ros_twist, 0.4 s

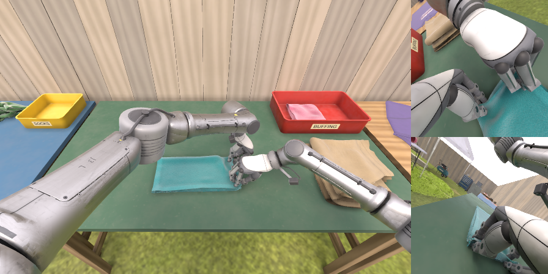R 553 -122 23, 0 39 -92, -1 92 39, 5, tips 16 36 135, 25 54 136, 7 60 135, -12 54 132. L 663 -121 18, 0 39 -92, 1 92 39, 6, tips 16 -34 135, 26 -55 136, 7 -57 136, -12 -52 131. Base. Head 0 43. Camera 138 -3 646, 73 0 -68, 0 -100 0

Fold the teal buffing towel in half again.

right_twist: {linear: {x: 0.000, y: 0.001, z: 0.001}, angular: {x: 0.00, y: 0.00, z: 0.00}}
right_gripper: {position: 0.000}
right_thumb: {thumb_x: 0.008, thumb_y: 0.040, thumb_z: -0.023}
right_index: {index_x: -0.004, index_y: -0.021, index_z: -0.012}
right_middle: {middle_x: -0.002, middle_y: -0.015, middle_z: -0.004}
right_ring: {ring_x: 0.000, ring_y: -0.002, ring_z: 0.001}
left_twist: {linear: {x: 0.000, y: 0.000, z: -0.001}, angular: {x: 0.00, y: 0.00, z: 0.00}}
left_gripper: {position: 0.000}
left_thumb: {thumb_x: 0.008, thumb_y: -0.069, thumb_z: -0.034}
left_index: {index_x: -0.008, index_y: 0.040, index_z: -0.018}
left_middle: {middle_x: -0.001, middle_y: 0.023, middle_z: -0.010}
left_ring: {ring_x: 0.000, ring_y: 0.000, ring_z: 0.000}
cmd_vel: {linear: {x: 0.000, y: 0.000}, angular: {z: 0.000}}
head: {pan: 0.00, tilt: 0.00}
